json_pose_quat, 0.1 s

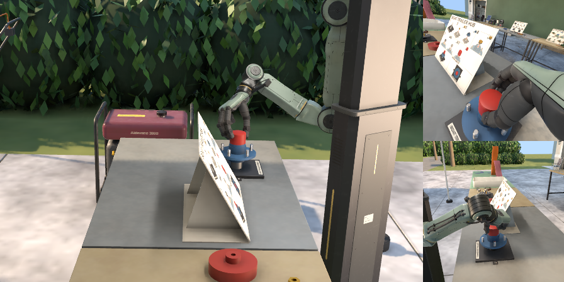R 171 352 140, -45 9 -89, 0 99 11, 51, tips 19 20 149, 31 91 150, 8 90 150, -13 52 68. Base. Camera -1548 1551 816, 80 -51 -32, -53 -85 3
{"arm": {"position": [0.171, 0.352, 0.140], "rotation": [0.232, 0.014, -0.971, -0.052], "gripper": 0.051, "thumb": [0.019, 0.020, 0.149], "index": [0.031, 0.091, 0.150], "middle": [0.008, 0.090, 0.150], "ring": [-0.013, 0.052, 0.068]}, "base": [0.000, 0.000, 0.000]}

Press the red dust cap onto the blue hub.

{"arm": {"position": [0.172, 0.352, 0.144], "rotation": [0.232, 0.015, -0.971, -0.053], "gripper": 0.037, "thumb": [0.020, 0.028, 0.148], "index": [0.031, 0.086, 0.149], "middle": [0.008, 0.086, 0.149]}}
